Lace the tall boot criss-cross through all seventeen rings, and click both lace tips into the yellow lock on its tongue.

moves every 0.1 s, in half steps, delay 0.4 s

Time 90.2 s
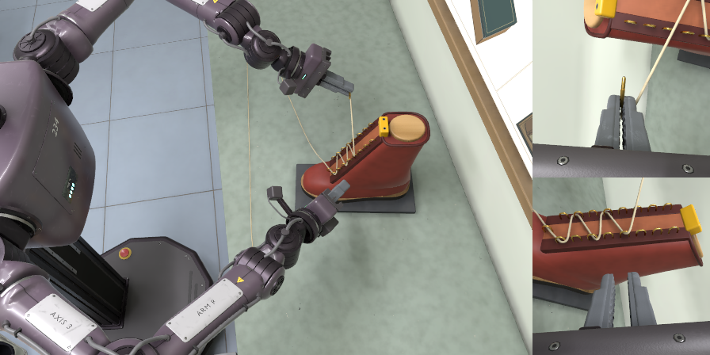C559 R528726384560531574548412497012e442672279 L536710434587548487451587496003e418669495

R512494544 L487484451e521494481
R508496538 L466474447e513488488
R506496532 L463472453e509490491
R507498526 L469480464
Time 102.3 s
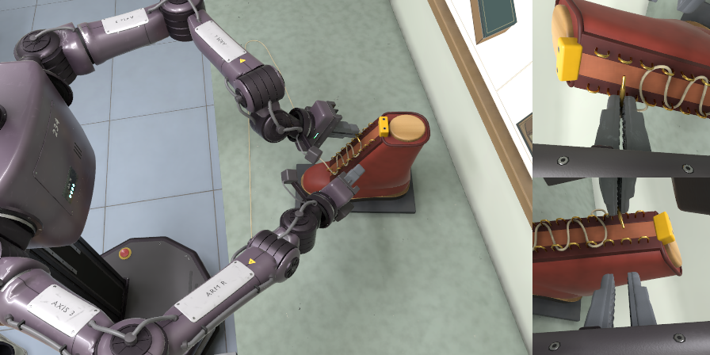C559 R535718386559531574549413497012e444667284 L536717411582553523450585482003e445674463

R499498502500500500497 L505502498
R500498504 L513506497501498498500
R498498508 L512506495
R499498511 L510502489498500499500
R499496515e509498518 L506500487496506500500
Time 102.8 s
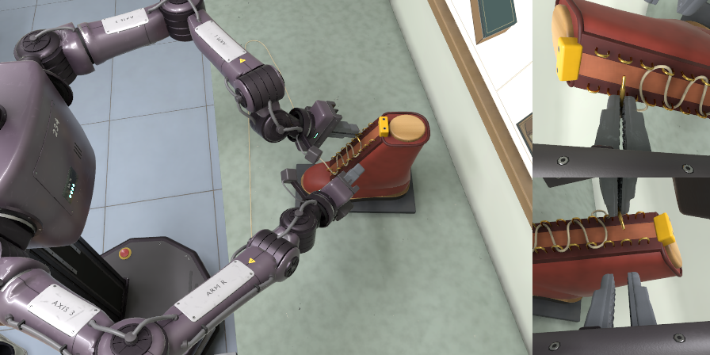C559 R535718387559531574549413497012e444667284 L537717411582553523450585482003e445674463

R500494518e510496521 L504500488495512497500
R502494523 L503498490497518496500
R503494526 L504496488500524496500
R504494527 L504496488502528496500
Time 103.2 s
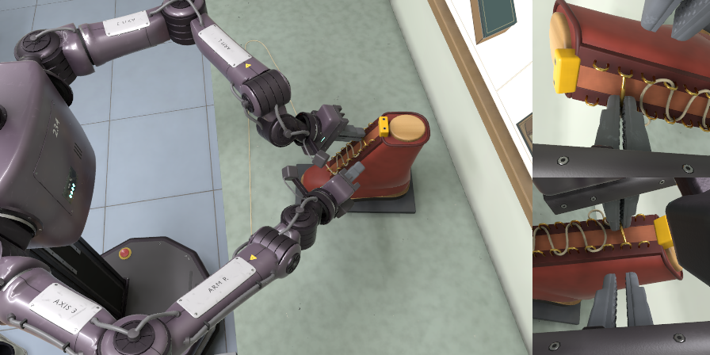C559 R536718389559531574549413497009e445667285 L540719409582552523451585482003e446674461

R505496525 L503496490504530496500
R506498523 L503496490506530496500
R506500519 L500496491505528498500
R506502514 L498498495503516499500
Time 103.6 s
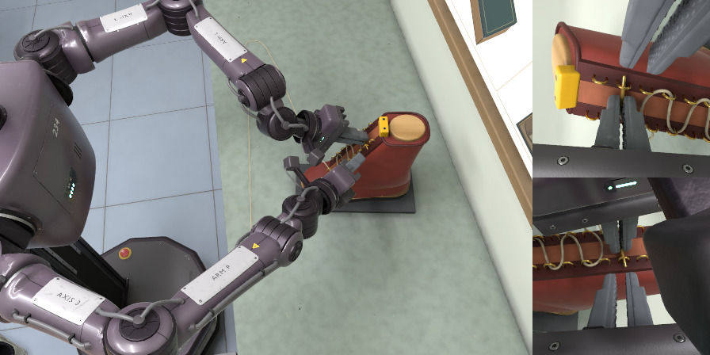C559 R537717394559531574549413497009e447666289 L541718407586550510451586488003e443672466

R506504510 L499498497501506498500
R506502505 L498498499
R504500502
hold
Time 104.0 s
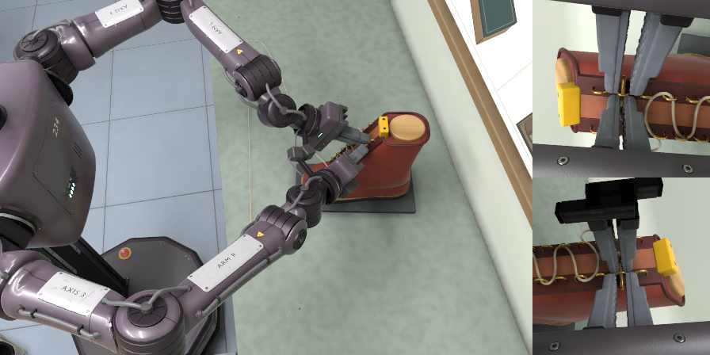C559 R539717398559531574549413497009e449667294 L542718405587549495451587501003e439669473

hold
R496498500500500500492
hold
R498498499
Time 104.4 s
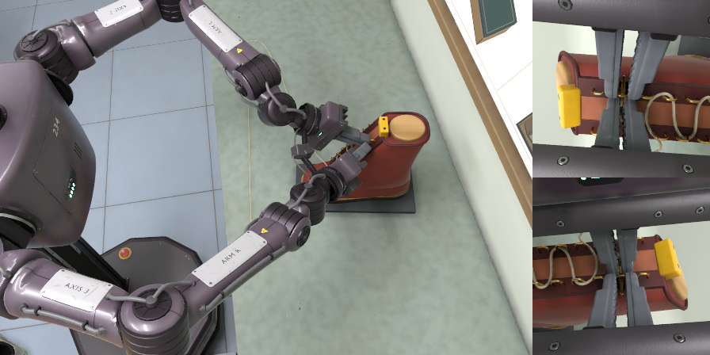C559 R540718400559531574549413497009e450669296 L542718405587548493452588503003e439669474

hold
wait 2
L498498499500500500510
L498498499500500500506e504496493
Le504494493
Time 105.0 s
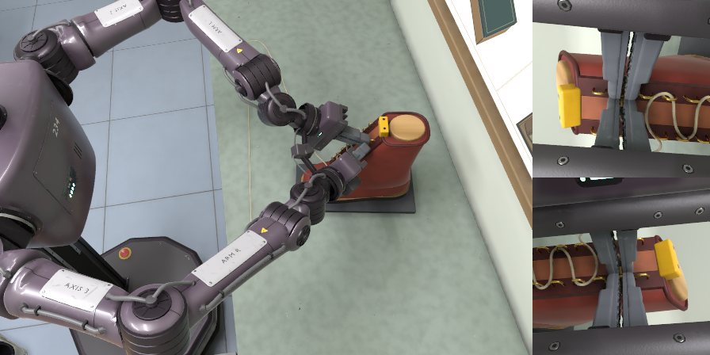C559 R540718400559531574549413497002e450669296 L542718405587548493452588503003e439669474

hold
hold
hold
hold
hold
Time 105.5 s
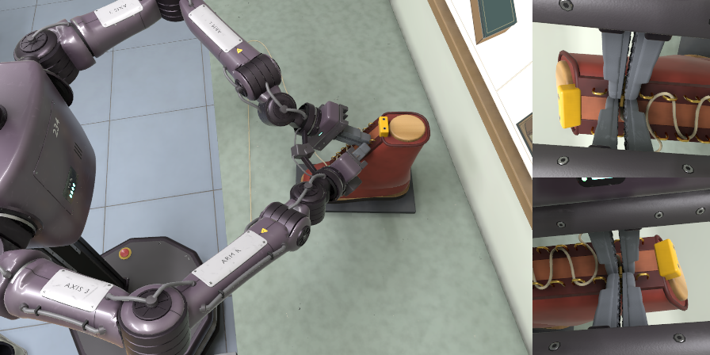C559 R541718400559531574549413497002e450669296 L542718405587548493452588503012e439668474

L491496500
L482490500
R496498494 L475484501
R496498487 L470482501
R496498480 L478486500500500500508
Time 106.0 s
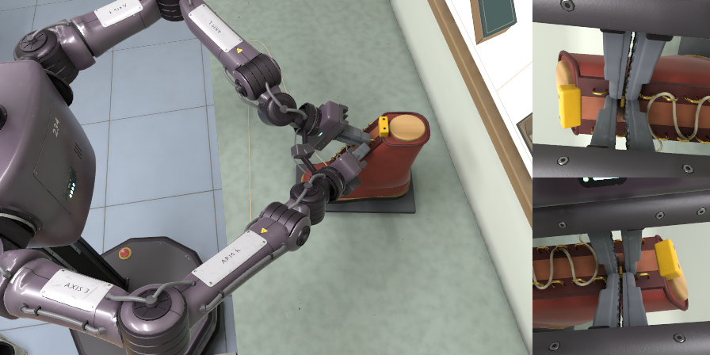C559 R540718400559531574549413497002e450669296 L542718405587548493452587503008e439668474

R497496479 L488494501
R498496481
R498496481e499494497 L498498499497502501500
R498496481 L496498498497506501500
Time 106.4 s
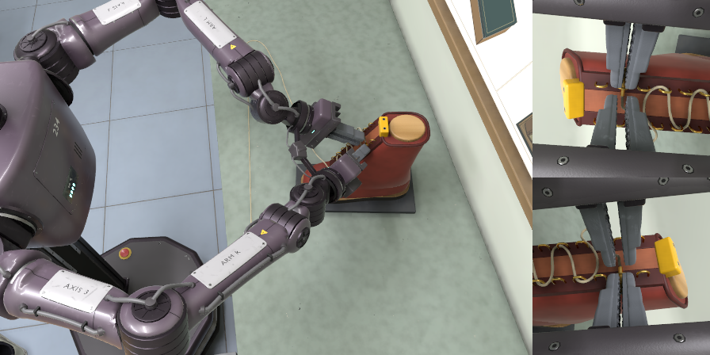C559 R540718399559531574549413497002e450669295 L538716405587548493452588503008e437667476

R496494480 L496498500498506499500
R496496480 L496496500496506500500
R497494479 L496496498496508500500
R496492482499502506500 L496498498496510500500
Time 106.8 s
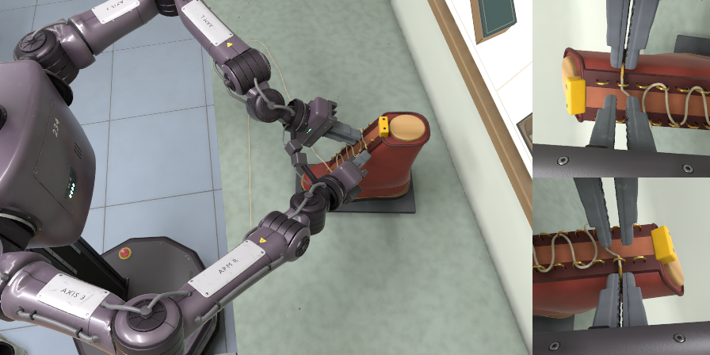C559 R540717395559531574549413497002e448667293 L537715405587549493451587503009e436667477

R495490488498508517500 L496498498493512501500
R493488492498512526500 L496496496493512501500
R492488494499514529500 L496494489494512499500
R493488492497514528500 L500490478494512499500
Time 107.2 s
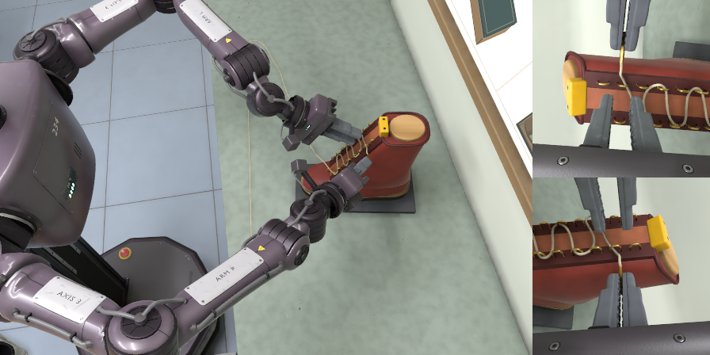C559 R540717391559531574549413497002e447667289 L536715405586549487451587502016e435667480

R493490492497514528500 L502486465493512501500
R493490492499514529500 L503486459496508500500
R493490492499514529500e506478523 L503490459498506499500
R495490493498514526500 L503492463498504499500e520492474
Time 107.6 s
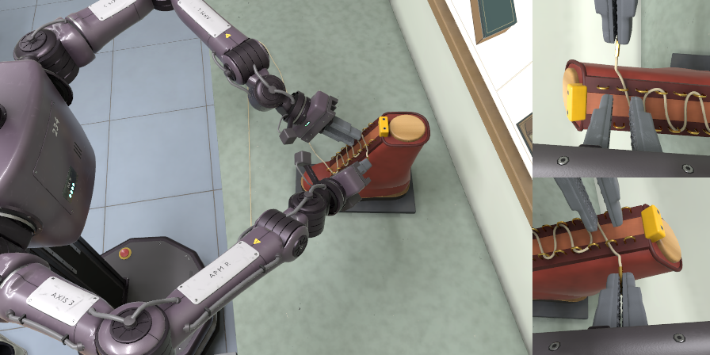C559 R539715388559542569563422493002e446662288 L536714404585548476451587503016e432668482

R494492495497512523500 L500494469e519496476
R494494495498508517500 L497496479e513502482
L497500492
hold
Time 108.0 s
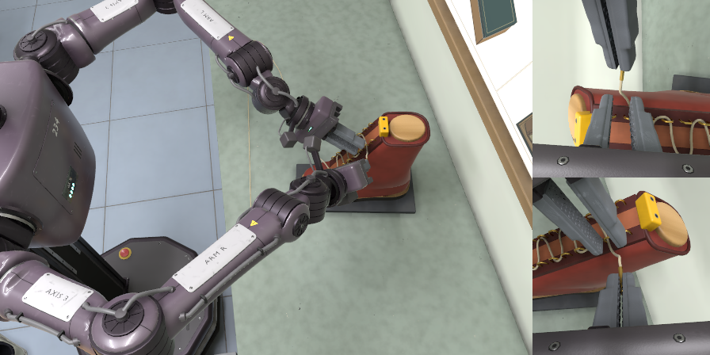C559 R538713387556553563576436487002e446657291 L537712397583547469451587503016e435668479

R498496499500500500500
L498498499
hold
L502500496500500500496
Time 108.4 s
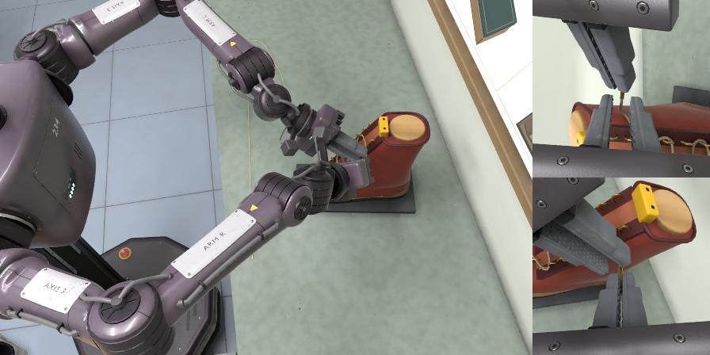C559 R538712386552562558583448482002e447655293 L538712391582547468452587503016e437667476

L506504492502498501500
L509506491
L507504495
L504502497
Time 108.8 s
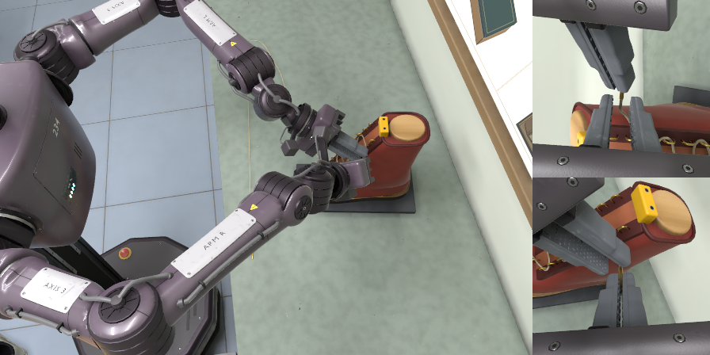C559 R538711386552563558583448482002e447654293 L538712391582547468452588503016e437667476

hold
hold
L497498501500500500488
hold
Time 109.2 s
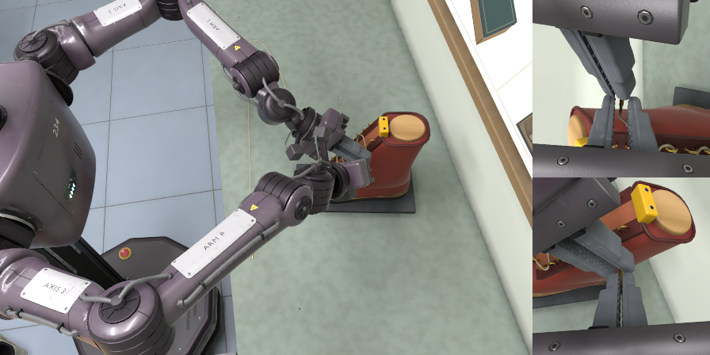C559 R538712386552563558583448482002e447654293 L540713390583547469451587503012e439668474

hold
hold
R498498499500500500510
hold
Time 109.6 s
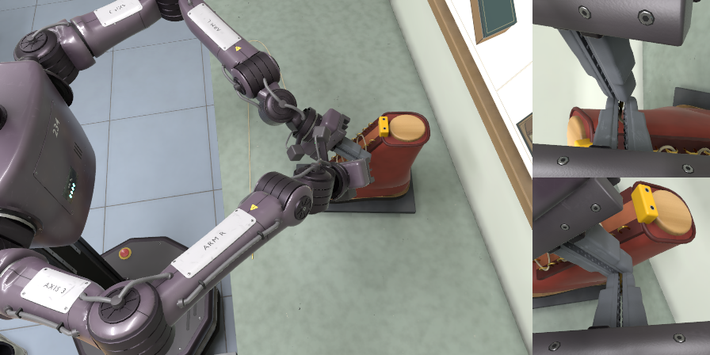C559 R538712386552563558583448482002e447654293 L540713389582547469451587503003e439668474

hold
hold
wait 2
R492496485
R483492458
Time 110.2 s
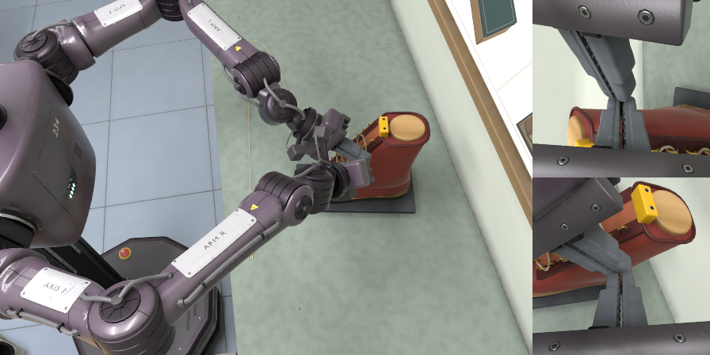C559 R538712386552563558583448482002e447654293 L540713390582547469451587503003e439668474

R480508447500498496500 L496496494498500499500
R481538457502494487500 L495492488494500499500
R487546473501490480500 L496490487491498500500
R493528487500488478500 L499488488490496502500
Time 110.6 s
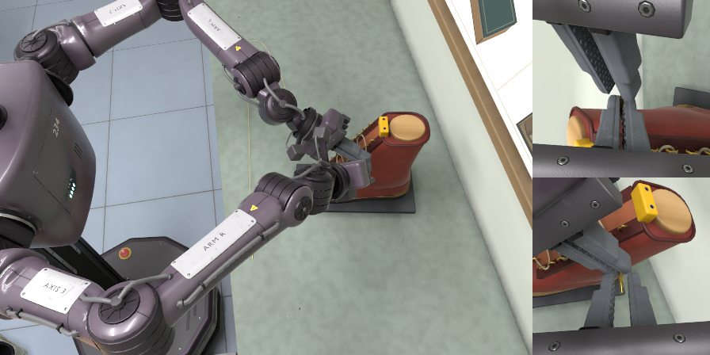C559 R537711384552563558583448482012e446654292 L540713390582547469451587503003e439668474

R495510497501488476500e496518487 L497486487491496500500
R494504499502488474500e496516489 L496486489491498500500
R493504496502488474500 L497486487491498500500
R493504496502486474500 L497484487493496501500
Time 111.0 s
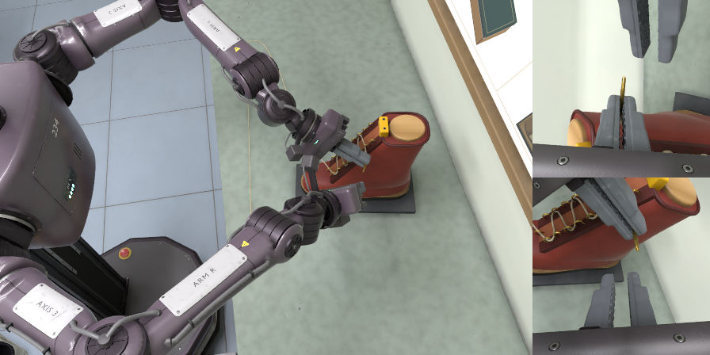C559 R534717375555558561579441485012e442659282 L540712388583546468451587499003e439669474

R495504497502486474500 L498482486493496501500
R495504497502488474500 L500480487491496500500
R496504496503490477500 L499478488489496499500
R495502497502490483500 L500474487489496499500
